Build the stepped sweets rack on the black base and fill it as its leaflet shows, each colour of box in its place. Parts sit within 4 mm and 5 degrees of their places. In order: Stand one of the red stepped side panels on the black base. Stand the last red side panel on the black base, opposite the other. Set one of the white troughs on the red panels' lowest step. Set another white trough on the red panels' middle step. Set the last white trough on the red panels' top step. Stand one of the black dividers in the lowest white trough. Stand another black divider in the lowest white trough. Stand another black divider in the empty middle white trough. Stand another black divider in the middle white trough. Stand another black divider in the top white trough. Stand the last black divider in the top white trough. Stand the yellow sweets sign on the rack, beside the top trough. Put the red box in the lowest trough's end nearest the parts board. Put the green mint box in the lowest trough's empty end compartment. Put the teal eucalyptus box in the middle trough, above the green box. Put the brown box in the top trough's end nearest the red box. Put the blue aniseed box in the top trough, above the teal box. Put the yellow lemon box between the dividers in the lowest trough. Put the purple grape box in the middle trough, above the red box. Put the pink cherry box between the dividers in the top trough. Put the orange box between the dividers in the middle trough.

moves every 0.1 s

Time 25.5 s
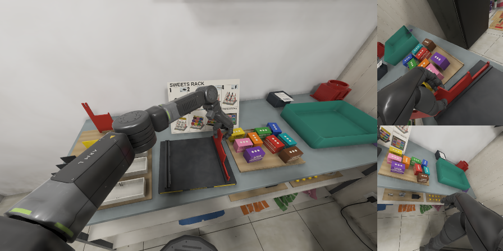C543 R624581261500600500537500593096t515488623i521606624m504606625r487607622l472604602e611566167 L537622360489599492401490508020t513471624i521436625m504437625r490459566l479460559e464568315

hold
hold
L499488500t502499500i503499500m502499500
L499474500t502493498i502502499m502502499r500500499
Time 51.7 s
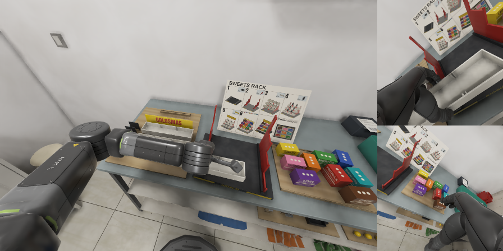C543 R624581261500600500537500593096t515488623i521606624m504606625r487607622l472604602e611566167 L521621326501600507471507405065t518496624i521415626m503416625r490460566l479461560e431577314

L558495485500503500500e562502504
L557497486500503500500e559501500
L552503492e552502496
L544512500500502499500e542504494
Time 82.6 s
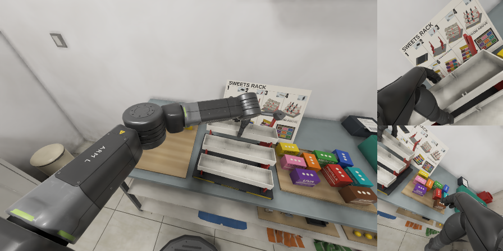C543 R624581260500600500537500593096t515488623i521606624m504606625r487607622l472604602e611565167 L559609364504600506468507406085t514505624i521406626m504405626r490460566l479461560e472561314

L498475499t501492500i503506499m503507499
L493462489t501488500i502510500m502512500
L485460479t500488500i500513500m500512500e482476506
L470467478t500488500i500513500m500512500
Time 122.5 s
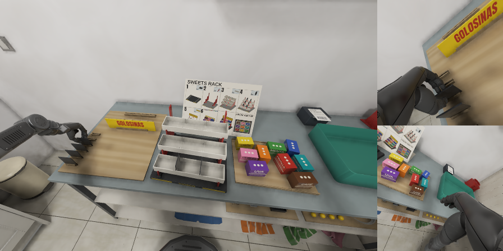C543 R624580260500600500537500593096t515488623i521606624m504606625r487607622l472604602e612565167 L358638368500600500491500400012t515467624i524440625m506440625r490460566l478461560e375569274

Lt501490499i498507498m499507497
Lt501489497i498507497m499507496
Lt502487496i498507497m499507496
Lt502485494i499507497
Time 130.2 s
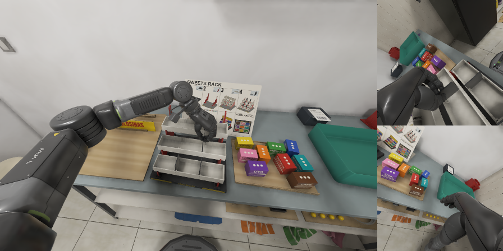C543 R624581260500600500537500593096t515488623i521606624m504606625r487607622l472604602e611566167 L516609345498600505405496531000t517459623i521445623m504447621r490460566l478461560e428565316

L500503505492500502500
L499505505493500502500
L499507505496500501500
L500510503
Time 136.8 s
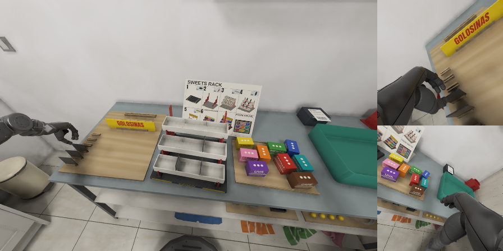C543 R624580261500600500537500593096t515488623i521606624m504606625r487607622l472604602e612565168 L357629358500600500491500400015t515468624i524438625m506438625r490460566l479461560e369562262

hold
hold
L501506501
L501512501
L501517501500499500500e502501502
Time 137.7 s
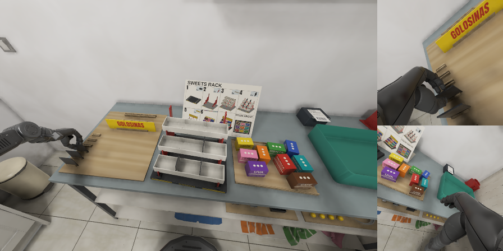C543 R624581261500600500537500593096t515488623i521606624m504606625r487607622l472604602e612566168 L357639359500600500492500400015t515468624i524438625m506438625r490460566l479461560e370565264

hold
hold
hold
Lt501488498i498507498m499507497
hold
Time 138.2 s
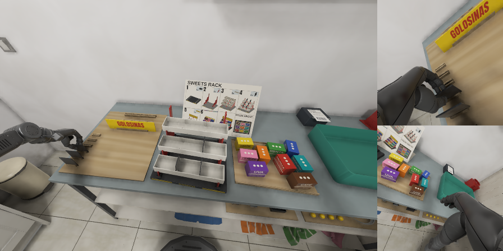C543 R624581261500600500537500593096t515488623i521606624m504606625r487607622l472604602e612566168 L357639359500600500492500400005t516462624i523442624m506442623r490460566l479461560e370565264

Lt501488497i498507497m499507496
Lt502488496i498507497m499507496
Lt502486495i498507497
hold
Li499507497m500507496
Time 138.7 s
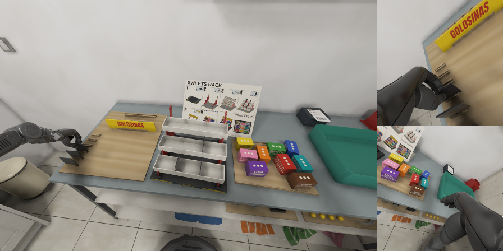C543 R624581261500600500537500593096t515488623i521606624m504606625r487607622l472604602e612566168 L357639358500600500492500400000t516458623i520445623m504444622r490460566l479461560e370565264

hold
hold
L500499502500505500500
L501497502500510500500
L501490501
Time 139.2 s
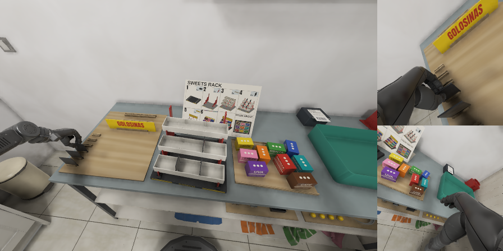C543 R624581261500600500537500593096t515488623i521606624m504606625r487607622l472604602e612566168 L357638359500600500484500401000t516458623i520444623m504445621r490460566l479461560e371566265

L501481501
L500470501
L501465501
L500466501
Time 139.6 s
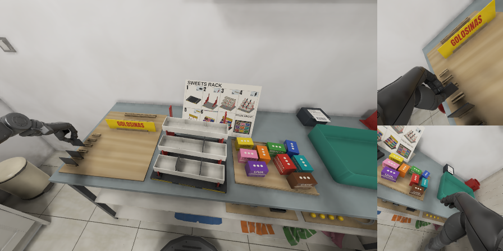C543 R624581261500600500537500593096t515488623i521606624m504606625r487607622l472604602e612566168 L357627359500600500483500401000t516458623i520444623m504446621r490460566l479461560e370563263

L501474501
L500485501
L501494501
hold
hold
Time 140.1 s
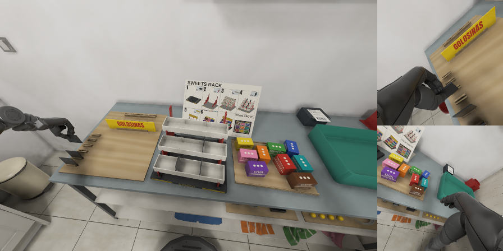C543 R624581261500600500537500593096t515488623i521606624m504606625r487607622l472604602e612566168 L357622359500600500483500401000t516458623i520444623m504446620r490460566l479461560e369561262

L513494499500505500500
L527488498500510501500
L542485496501515501500
L550487494501518502500
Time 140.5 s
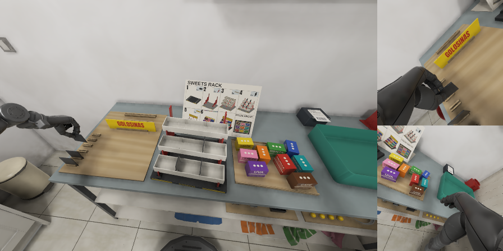C543 R624581261500600500537500593096t515488623i521606624m504606625r487607622l472604602e612566168 L368618357499600501470500405000t516458623i520444623m504446620r490460566l479461560e368560260

L555489494501520502500
L556490494500521502500
L555490494500521501500
L555490494500521501500
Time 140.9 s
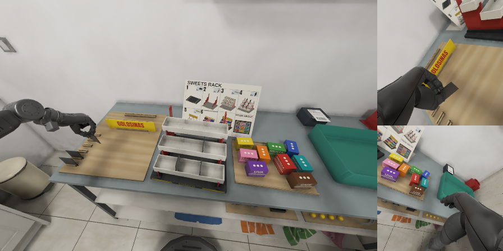C543 R624581261500600500537500593096t515488623i521606624m504606625r487607622l472604602e612566168 L389614355496600502444500417000t516458623i520444623m504446620r490460566l479461560e368560259

L555490494500520501500e502498508
L556490494500521501500e503497511
L555489494501521501500e505499515
L555490493500521502500
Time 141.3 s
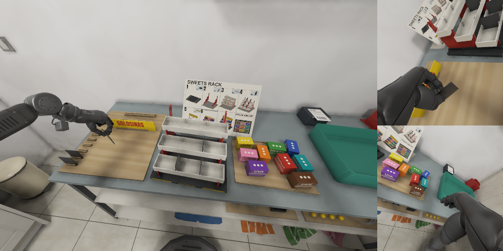C543 R624581261500600500537500593096t515488623i521606624m504606625r487607622l472604602e612566168 L411609352495600505423499436000t516458623i520444623m504446620r490460566l479461560e369559263

L555490493500520502500
L555490494500520501500
L554490494501520501500
L555490494501521501500
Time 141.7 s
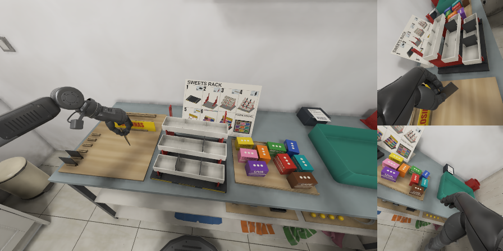C543 R624581261500600500537500593096t515488623i521606624m504606625r487607622l472604602e612566168 L433606350494600507408497460000t516458623i520444623m504446620r490460566l479461560e373560272

L554490494501521502500
L555490494500521502500e520500532
L555490494500520502500e523496534
L554490494500520501500
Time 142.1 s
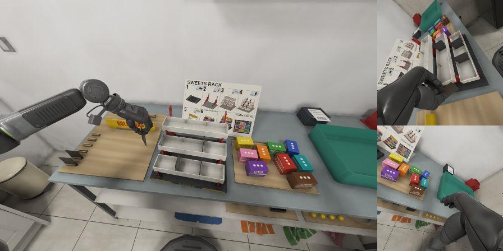C543 R624581260500600500537500593096t515488623i521606624m504606625r487607622l472604602e612565167 L455602347493599509401495488000t516458623i520444623m504446620r490460566l479461560e381560285

L554490493500520501500
L554489494501520501500
L554490494501520501500
L553492495500520501500
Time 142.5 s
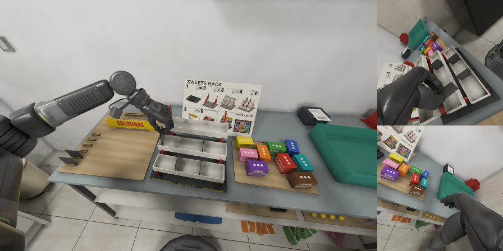C543 R624580260500600500537500593096t515488623i521606624m504606625r487607622l472604602e612565167 L476597344495599512401493515000t516458623i520444623m504446620r490460566l479461560e393560298

L550499500500518502500e541498529
L544508506501514501500e540500525
L529516512501508501500
L513520514500503500500
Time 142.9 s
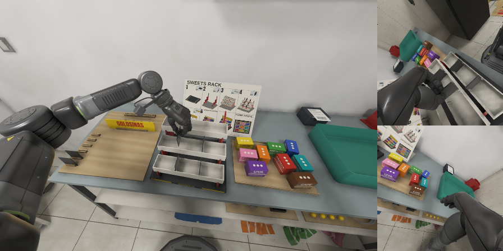C543 R624581260500600500537500593096t515488623i521606624m504606625r487607622l472604602e611566167 L491602347494599513406490531000t516458623i520444623m504446620r490460566l479461560e407560309

L502514511
L499506505
hold
hold
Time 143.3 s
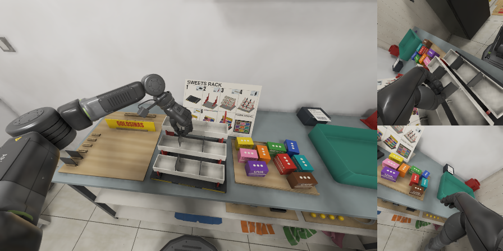C543 R624581260500600500537500593096t515488623i521606624m504606625r487607622l472604602e612566167 L492604349495599513405491531000t516458623i520444623m504446620r490460566l479461560e410562310

hold
hold
hold
L497500501
hold
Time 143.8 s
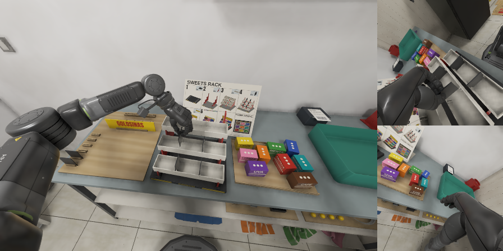C543 R624581260500600500537500593096t515488623i521606624m504606625r487607622l472604602e611566167 L491604349495599513405491531000t516458623i520444623m504446620r490460566l479461560e410562309

hold
hold
L499501501
L498502501500501501500
L498503501
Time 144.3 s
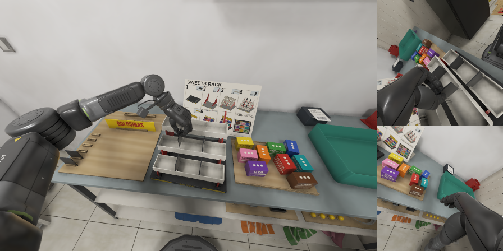C543 R624581260500600500537500593096t515488623i521606624m504606625r487607622l472604602e612566167 L491605349495599513406491532000t516458623i520444623m504446620r490460566l479461560e409562309

L499503501
L499504501500500501500
L499504500
L500504500
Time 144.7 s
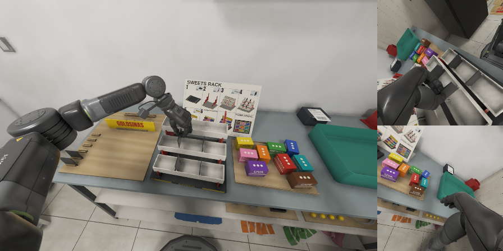C543 R624581260500600500537500593096t515488623i521606624m504606625r487607622l472604602e612566167 L491606349493599514406489532000t516458623i520444623m504446620r490460566l479461560e410563310

L500503499
L498502499
L496502499499500500500
L498503502495500501500
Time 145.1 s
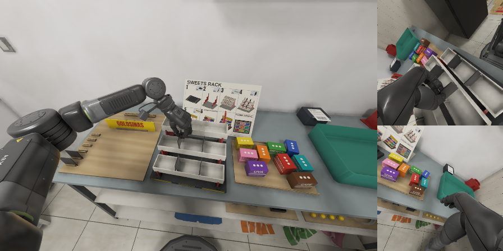C543 R624581260500600500537500593096t515488623i521606624m504606625r487607622l472604602e611566167 L491607349493599513406489532000t516458623i520444623m504446620r490460566l479461560e409563309

L500504505491500501500
L502504506490500502500
L502504505491500502500
L500504505492500502500
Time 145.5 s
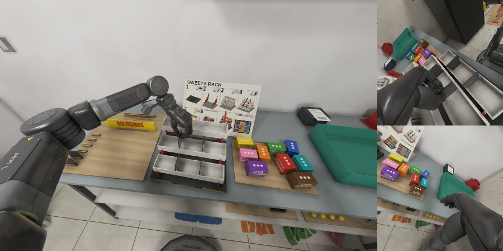C543 R624581260500600500537500593096t515488623i521606624m504606625r487607622l472604602e611566167 L491609350491600501406491533000t516458623i520444623m504447620r490460566l479461560e415564312

L498505505493500501500
L498507504
L500510503498500500500
L500512502
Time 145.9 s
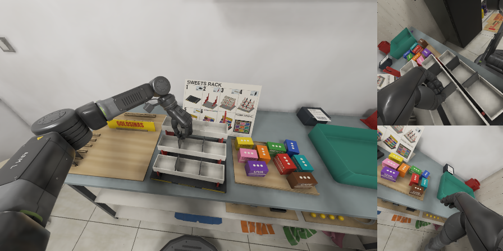C543 R624581260500600500537500593096t515488623i521606624m504606625r487607622l472604602e611566167 L491612351490599495406493534000t516458623i520444623m504447620r490460566l479461560e418566313

L500512502
L499508501
hold
Li500506498
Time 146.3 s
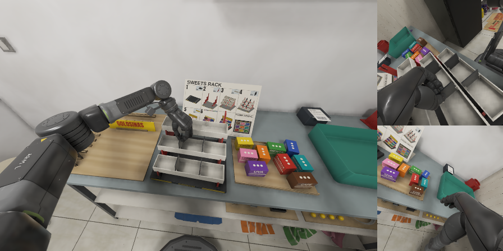C543 R624581260500600500537500593096t515488623i521606624m504606625r487607622l472604602e611566167 L491615351490599495406493534000t516458623i520444623m504447620r490460566l479461560e419568313

L499500501m500505497
Lm500506497
Lt500506500i499497500m500496500
Lt501505499
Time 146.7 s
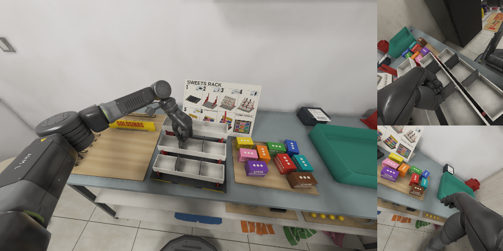C543 R624581260500600500537500593096t515488623i521606624m504606625r487607622l472604602e611566167 L491615351490599495406493534000t516459623i520443623m503446620r490460566l479461560e419568313

Li499497500
Lt500507500i499497500m501496500
Lt499506501i500497500m500495501
Li501497500m500495501
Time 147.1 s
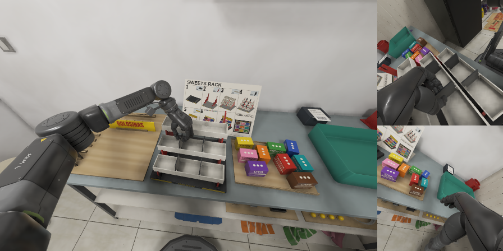C543 R624581260500600500537500593096t515488623i521606624m504606625r487607622l472604602e611566167 L491615351490599495406493534012t516466623i519439623m504440620r490460566l479461560e419568313

Lt499501501i501497500m499495501
Li500497500
Li500497499
hold
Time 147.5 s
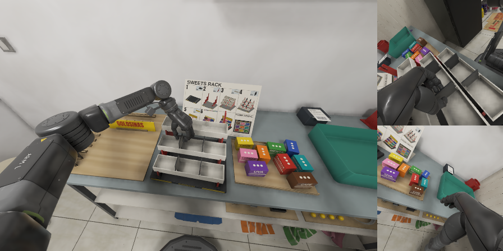C543 R624581260500600500537500593096t515488623i521606624m504606625r487607622l472604602e611566167 L491615351490599495406493534017t516468624i519436623m503436621r490460566l479461560e419568313

hold
L499487501t499501501i504498503m503498504
L496474501500499500500i504503503m503503504e496484501
L485466501500496500500m503500502
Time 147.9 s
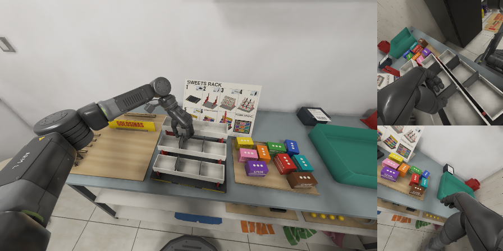C543 R624581260500600500537500593096t515488623i521606624m504606625r487607622l472604602e611566167 L491610351490599495406493534019t515468625i523434625m505435625r490460566l479461560e418565313

L470470500500492500500i501503501m501504501
L456483500501486500500t500497499i500499500m500501500
L449498500501482500500t500499500i500501500m500502500
L446508501501479500500e452501471
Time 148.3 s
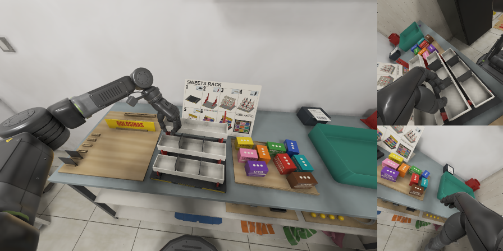C543 R624581260500600500537500593096t515488623i521606624m504606625r487607622l472604602e611566167 L476603351491599495402492517015t515467624i523436625m506438625r490460566l479461560e404562307

L447510501501479499500t500501500e455502468
L447510501501480500500e459501467
L447510500501480500500e462501465
L447510500501480500500e465500464
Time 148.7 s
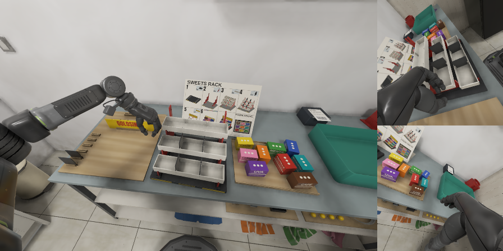C543 R624581260500600500537500593096t515488623i521606624m504606625r487607622l472604602e612566167 L456607350493600494401492489015t515468624i524438625m506438625r490460566l479461560e388562294

L447509501501479500500e469500464
L447510501501479500500e472497464
L447510500501480500500
L447510500502480500500
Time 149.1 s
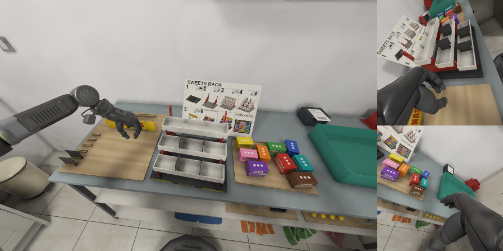C543 R624581260500600500537500593096t515488623i521606624m504606625r487607622l472604602e612566167 L435611350495600494408493461015t515468624i524438625m506438625r490460566l479461560e377561279

L447510501502479500500
L447510501501479500500
L448509501501480500500
L447510501501480500500
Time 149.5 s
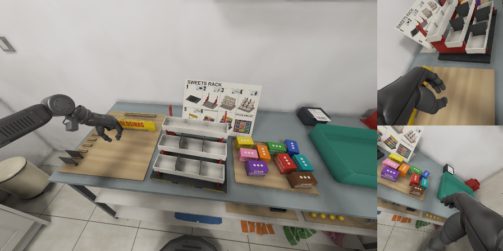C543 R624580260500600500537500593096t515488623i521606624m504606625r487607622l472604602e612565168 L414615350497600495422494437015t515468624i524438625m506438625r490460566l479461560e371560267

L447510501502479500500
L447510501502479500500
L447509500502479500500
L448509500501479500500
